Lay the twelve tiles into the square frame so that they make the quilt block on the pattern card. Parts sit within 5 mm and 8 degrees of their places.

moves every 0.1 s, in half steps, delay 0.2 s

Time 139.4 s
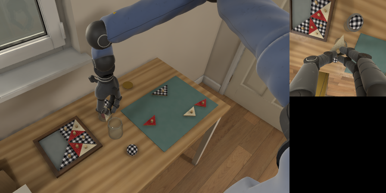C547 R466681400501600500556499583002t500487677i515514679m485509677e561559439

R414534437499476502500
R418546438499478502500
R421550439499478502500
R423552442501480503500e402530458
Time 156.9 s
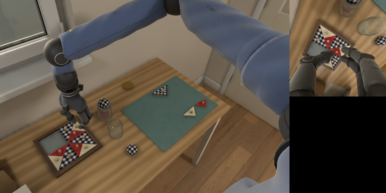C547 R437690394499600500594501466018t500479677i515519678m485519678e528568431

R582462570499518497500
R583470573501518498500e592464521
R587478574501518498500e593468517
R585484573500518500500e600486515
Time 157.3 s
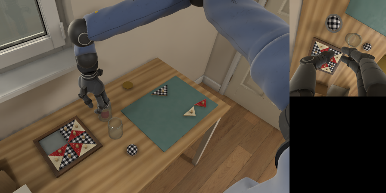C547 R454681409500600500589500455018t500479677i515519678m485520678e549562437

R589494575501518498500
R589498575501520498500
R589506575501520498500
R587510574500518500500
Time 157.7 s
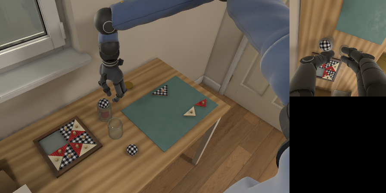C547 R473679424500600500582500443018t500479677i515519678m485520678e571558440

R585518571500518500500
R585524571502518501500
R584530571503518499500
R582536570503518499500
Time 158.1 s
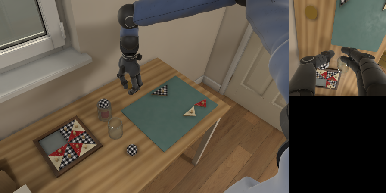C547 R491683440500600499574500432018t500479677i515519678m485520678e591561440

R579544567500518500500
R579550565500516500500
R577554564502516501500
R574554563502516501500
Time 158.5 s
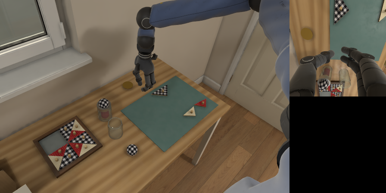C547 R509692454500600499564499423018t500479677i515519678m485520678e605565438

R575556564502514501500
R576556562502512501500
R571554558502512501500e516508497
R564552554502510501500
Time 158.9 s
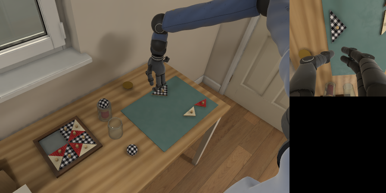C547 R525704468500600499556499417018t500479677i515519678m485520678e614568436

R544544538502506501500
R528538518
R509520503
R503504499
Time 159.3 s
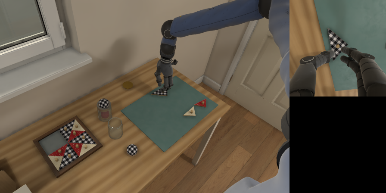C547 R537716478500600499551499414018t500479677i515519678m485520678e617570435

hold
hold
R501512498
R500526500t500505500i500496500m500496500
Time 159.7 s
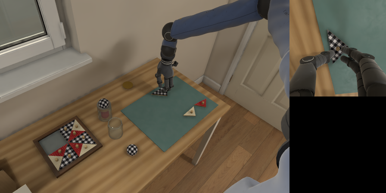C547 R537718478500600500551500414018t500479677i515519678m485520678e617571435

R501530498t500506500i500495500
R501524498t500506500i500495500m500496500
R501512496t500506500i500495500m500495500
Rt500505500i500499500
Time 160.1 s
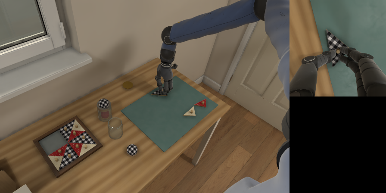C547 R537723479500600499551499414010t500484677i515516678m485516678e614572435

Rt500506500m500495500
Rt500501499m500495500
Rm500495500
Rt500503499i500497499m500500499
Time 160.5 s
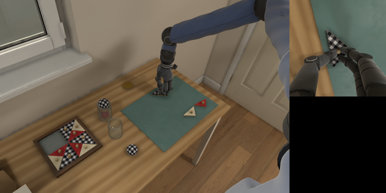C547 R537723479500600500551501414003t500488677i515516679m485511678e614572435

Rt500506499i500496499m500499499
Rm500500499
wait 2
R502488494
R499466491
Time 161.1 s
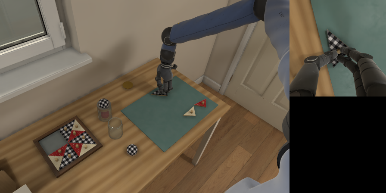C547 R537723479500600500551500414001t500488677i515516678m485508677e614572435

R479442480500504500500
R457426464500506500500
R438426451500508500500e478484507
R428432446500510500500
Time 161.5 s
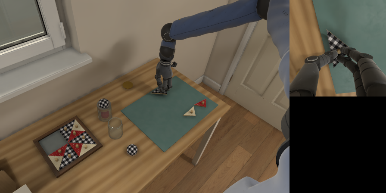C547 R534716477500600500549500413001t500489677i515516679m485508677e616571435

R420436443500510500500
R421436441499512497500
R423438440499512497500
R421436439498512499500
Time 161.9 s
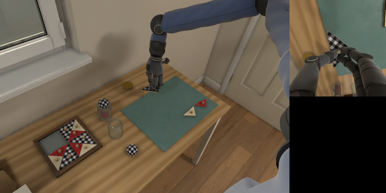C547 R519702466499600501543501410001t500489677i515516679m485508677e613568436

R422442437498514499500
R420446437498514499500e435486510
R416452436500514500500e430484508
R414456435500516500500e424486506
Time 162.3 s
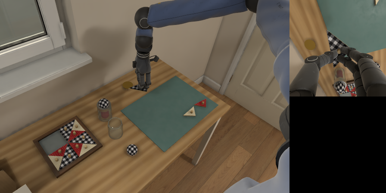C547 R502690454500600500534500406001t500489677i515516679m485508677e603566438

R413466432498516499500e418492506
R413472432498516499500
R411480432500516500500
R412486430500516500500
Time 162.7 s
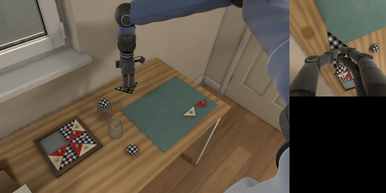C547 R484683441500600500523500403001t500489677i515516679m485508677e588563440

R412492430500516500500
R411494432500516500500
R408498428500516500500e393484485
R412502430498514499500e393474480
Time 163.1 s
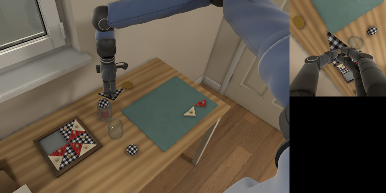C547 R464680428500600500512500401001t500489677i515516679m485508677e569563440

R410506429499514502500e396490475
R414514430499516502500e403512473
R413520432499516502500
R413526434499514502500
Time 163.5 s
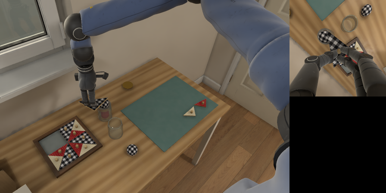C547 R445683414500600500501500400001t500489677i515516679m485508677e546560436

R419546434500514500500
R419546434502514501500
R422552437501514503500e409538456
R426558439499512502500
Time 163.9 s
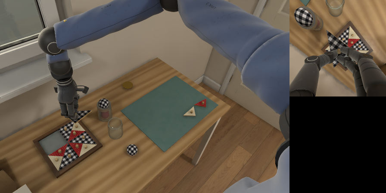C547 R427690401501600499490499401001t500489677i515516679m485508677e526565430

R429562442499512502500
R428560444501510503500
R434562446502510501500
R441562450502508501500
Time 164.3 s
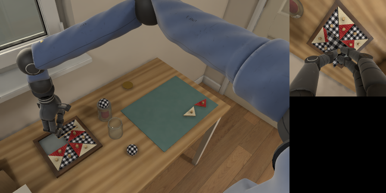C547 R410702390501600499481499402001t500489677i515516679m485508677e507573420

R460552467501504503500
R481540483e475528475
R496520494
Rt500503498i500494498
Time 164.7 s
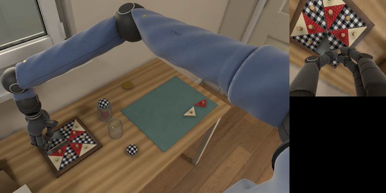C547 R399715382501600499476499403001t500489677i515516679m485508677e494583410

R503498499
hold
Rt500502499i500495498m500501500
hold
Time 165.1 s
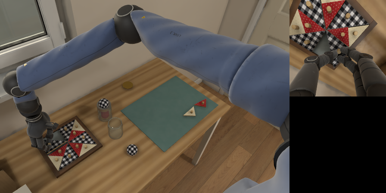C547 R399717381500600499476499403001t500489676i515516679m485508677e492584409

Rt500503499
R501496498500502500500
hold
hold
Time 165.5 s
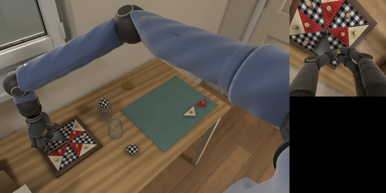C547 R399717381500600499476499403002t500488677i515516678m485509677e493584409

hold
R500502500
R499506504500502500500
R501510503
R502510501
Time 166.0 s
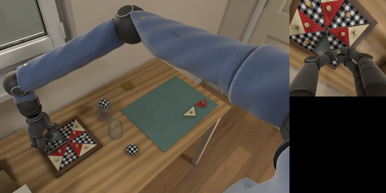C547 R398717382500600499475499403002t500488677i515516678m485509677e493585409

R503512499
R501510496
R502508494
R500504494
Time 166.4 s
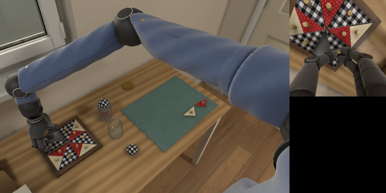C547 R398720382500600499475499403002t500488677i515516678m485509677e492586408

R499504496
R501504496
hold
hold
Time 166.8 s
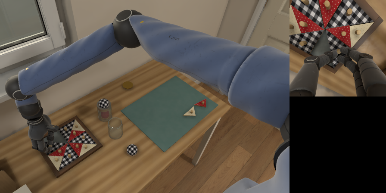C547 R398722382500600499475499403002t500488677i515516678m485509677e492588407

Rt500501499i500498499
Rt500499500i500499500
Rt500498500i500501500m500502500
Rt500497500i500503500m500503500
Rt500496500i500505500m500505500
Rt500496500
R501498498t500496501i500504500
Ri500503500
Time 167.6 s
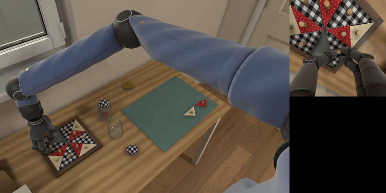C547 R398722382500600499475499403006t500486676i515518678m485512677e492588407

Rt500497501
Ri500499500
Rt500497501i500496500
hold
hold
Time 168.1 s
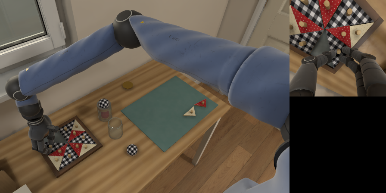C547 R398722382500600499475499403012t500483676i515522678m485514677e492588407

hold
R503478499
R510456501t500494501i500502500m500503500
R533436509500496500500t500496500m500504501
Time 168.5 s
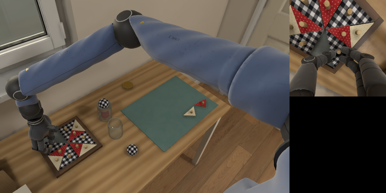C547 R398722382500600499475499403011t500483676i515518678m485514677e492588407

R562432517500490500500t500498500i500501500m500504501e550454547
R580428525500484500500
R588432528501480498500t500501500
R590436528501480498500
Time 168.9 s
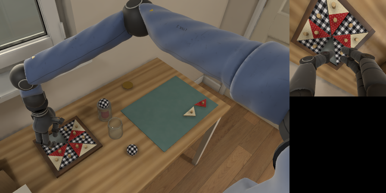C547 R407710384499600500479500402018t500478677i515520678m485518678e499581414

R590436529499478497500
R590436529499476497500
R591436529499476497500
R593440530499474497500
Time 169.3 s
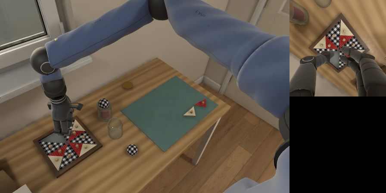C547 R426697390499600500495500400018t500479677i515520678m485519678e516571425

R595444530501474498500
R599452532501472498500e597464533
R601458532499472497500e603468531
R603468533499470497500e605482525
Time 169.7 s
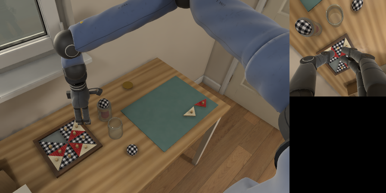C547 R446685396499600500513500401018t500479677i515520678m485519678e536563434

R607480534501470498500e612490524
R607492534501470498500
R607500534501470498500
R607514532499470497500
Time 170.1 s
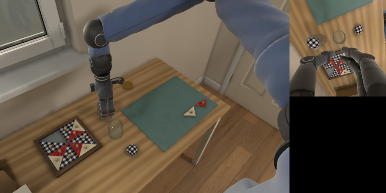C547 R468680403499600500534500406018t500479677i515520678m485519678e559558439

R607516534500470500500
R605522534500470500500
R605526532500470500500
R603530531501470498500e609514491
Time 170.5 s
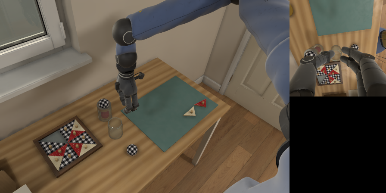C547 R490683410499600500554500416018t500479677i515520678m485519678e583560440

R602532530501472498500e604512487
R599534532500472500500e604514481
R602534530500472500500
R603534531500472500500
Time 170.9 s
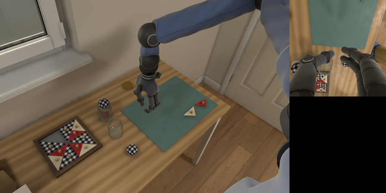C547 R512690417500600500570500429018t500479677i515520678m485519678e606563438

R602534530502474501500
R601534532502474501500
R603534533502474501500
R603534533500476500500
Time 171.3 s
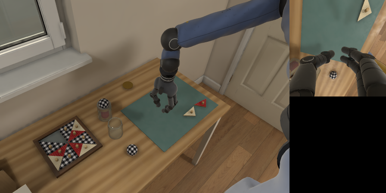C547 R533698424500600500583500444018t500479677i515520678m485519678e628566431

R602536530500478500500
R602536531500478500500
R599534532502480501500e577506454
R597534531502482501500e570508456
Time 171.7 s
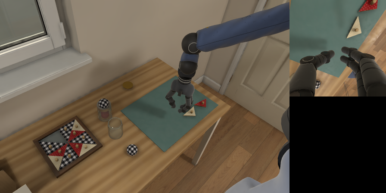C547 R554706430500600499592500460018t500479677i515520678m485519678e647568423

R588534528502486501500
R564534518501490498500
R535530510
R512518502
